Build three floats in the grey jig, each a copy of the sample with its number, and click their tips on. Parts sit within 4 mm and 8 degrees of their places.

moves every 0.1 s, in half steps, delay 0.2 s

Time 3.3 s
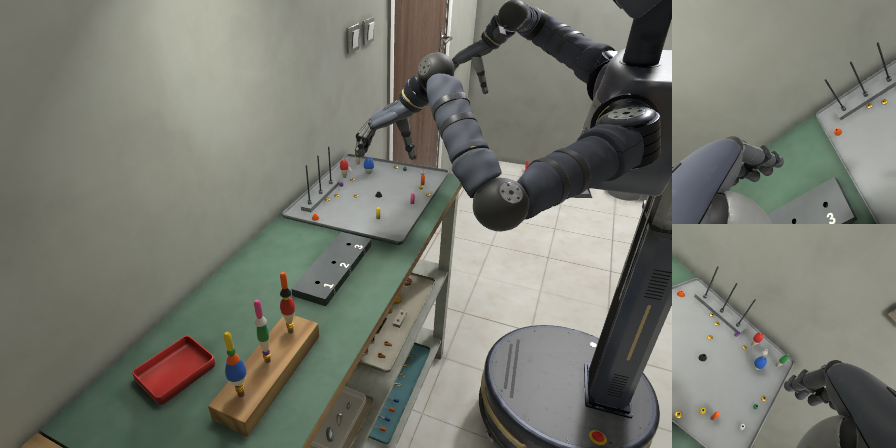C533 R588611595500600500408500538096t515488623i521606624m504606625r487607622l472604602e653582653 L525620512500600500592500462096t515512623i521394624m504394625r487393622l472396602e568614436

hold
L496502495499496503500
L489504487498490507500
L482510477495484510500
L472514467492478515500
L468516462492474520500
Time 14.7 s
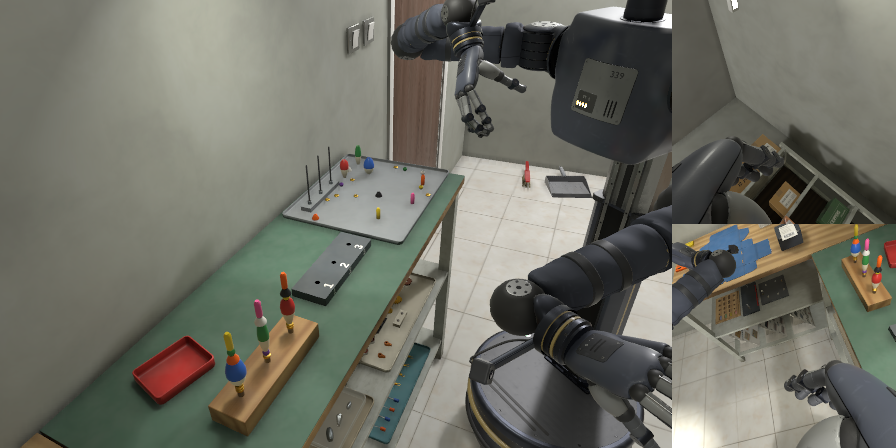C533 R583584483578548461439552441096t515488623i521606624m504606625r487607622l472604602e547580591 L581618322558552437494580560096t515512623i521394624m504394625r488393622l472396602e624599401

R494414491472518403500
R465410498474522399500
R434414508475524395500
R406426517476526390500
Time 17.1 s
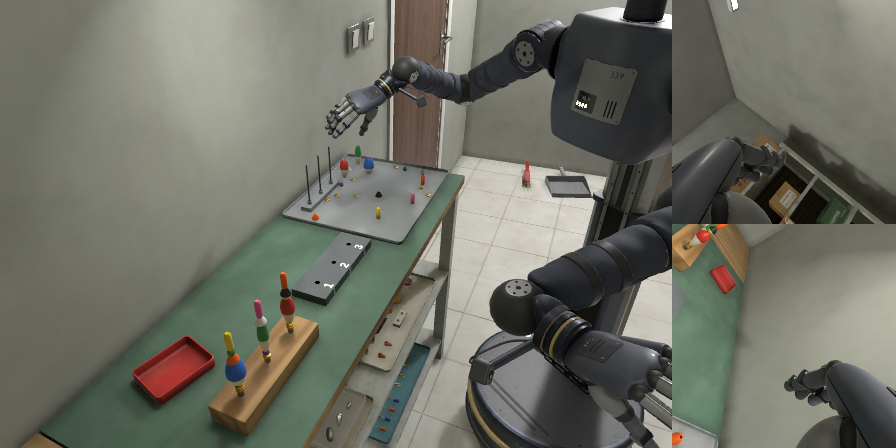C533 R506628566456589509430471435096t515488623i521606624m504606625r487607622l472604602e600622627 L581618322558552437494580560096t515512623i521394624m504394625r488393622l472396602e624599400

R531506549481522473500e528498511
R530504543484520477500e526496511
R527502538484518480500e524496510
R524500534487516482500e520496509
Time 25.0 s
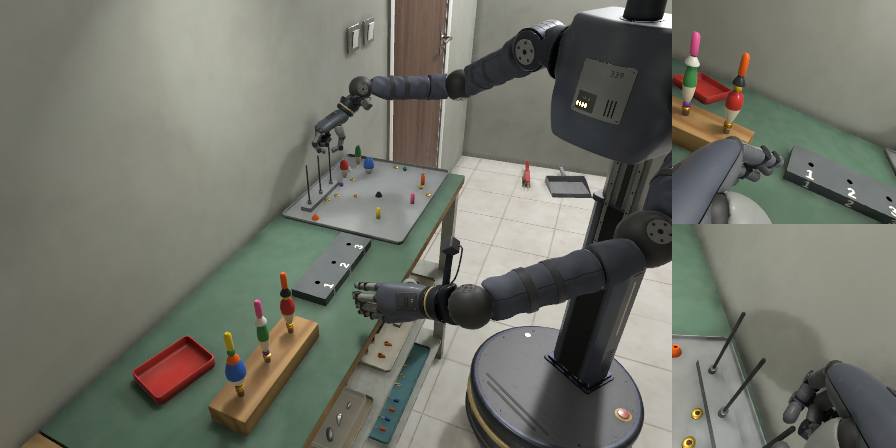C533 R488660602492599489405489470008t517531606i518563608m506543574r490540566l478539560e593619626 L519663442492554584600504507096t515512623i521394624m504394625r488393622l472396602e623621416

R500500500
Ri501495500
Ri500495500
Rt500501500i500495500
Rt500502500i500495499
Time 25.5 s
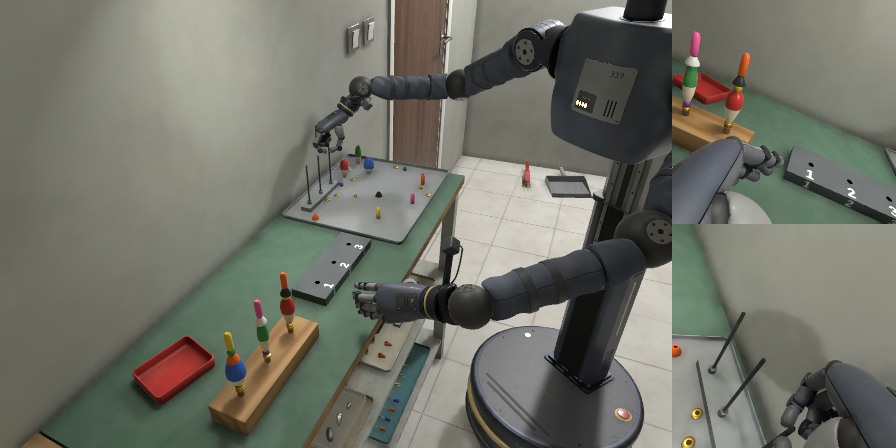C533 R488660602492599489405489470001t517535606i519558608m506543574r490540566l478539560e593619626 L519663442492554584600504507096t515512623i521394624m504394625r488393622l472396602e623621416

Rt500502500i501495499
Rt500498500i500499500
Rt500501498i500498498m500500499r500500499l501500499
Ri500498498m500500497r500500497l501500497
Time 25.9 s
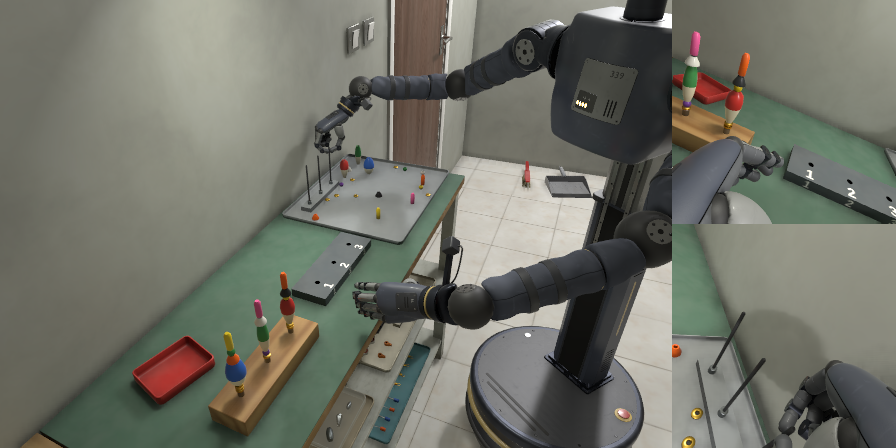C533 R488660602492599489405489470000t517536607i519553608m506543574r490540566l478539560e593619626 L519663442492554584600504507096t515512623i521394624m504394625r488393622l472396602e623621416

R500492500t501504499i501497499
R500480500t501503499m500500497r500500497l500500497
R500472500m500500497r500500497
R502470500t500503499i500497498m500500497l500501498
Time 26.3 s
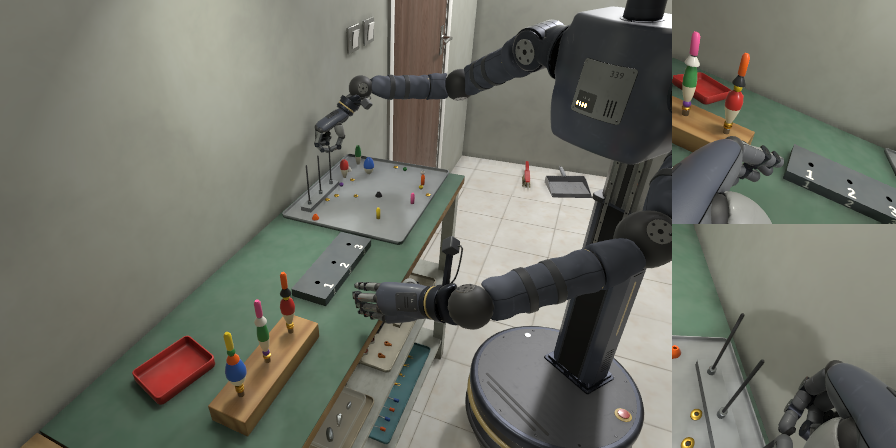C533 R488658602492599489405489470000t518537606i519553608m506543571r490540563l479539557e593618627 L519663442492554584600504507096t515512623i521394624m504394625r488393622l472396602e623621416

R500466488500498500500m500500497r500501498l500501498
R496462466500496500500
R491470439500492500500
R488486413500488500500m500501499r500501499
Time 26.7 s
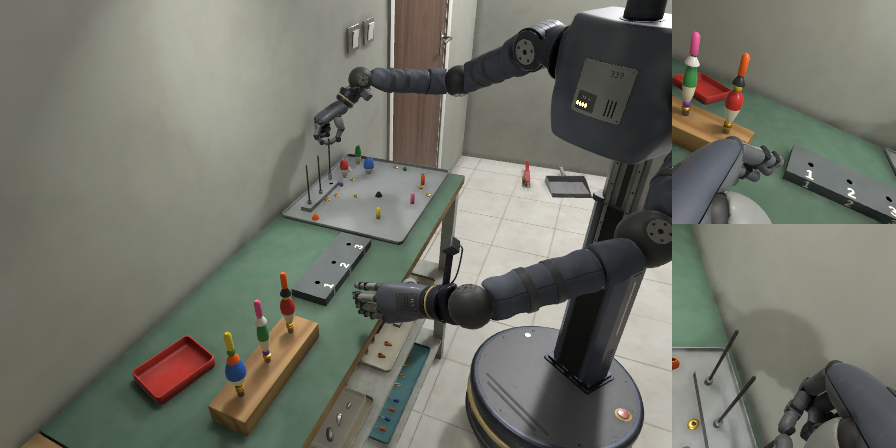C533 R488651598492599489406489468000t517537606i519552608m506544567r490541560l478540554e591615628 L519663442492554584600504507096t515512623i521394624m504394625r488393622l472396602e623621416

R487496397500484500500
R487498393498484500500
R485498393498484500500
R485498395500484500500
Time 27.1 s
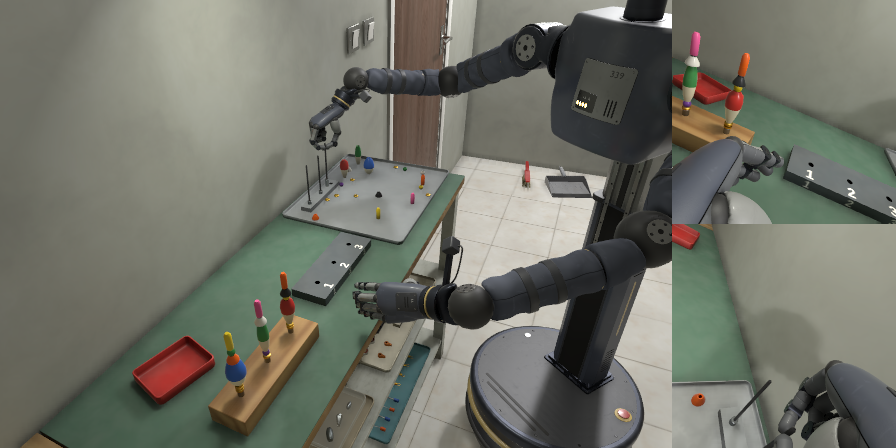C533 R485649577494599488410489458000t517537606i519552608m506544566r490541559l478540554e583616622 L519663442492554584600504507096t515512623i521394624m504394625r488393622l472396602e623621416

R487498395500486500500
R487498393498486500500
R487498395498484502500
R487498395500484502500
